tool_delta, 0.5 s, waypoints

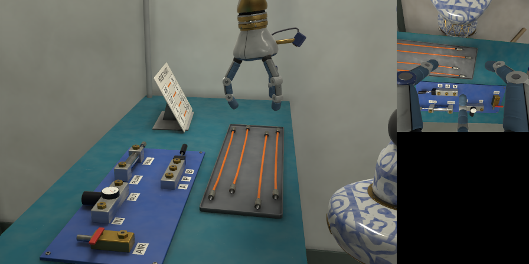R 131 257 924, 13 99 -4, -56 4 -83, 97, tips 0 -60 147, 47 28 147, -48 28 147. Base. Camera 497, 0 34 94, 100 0 0

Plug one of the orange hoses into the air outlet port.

R485493521501513541461t500516499i480488485m520488485 B500500500
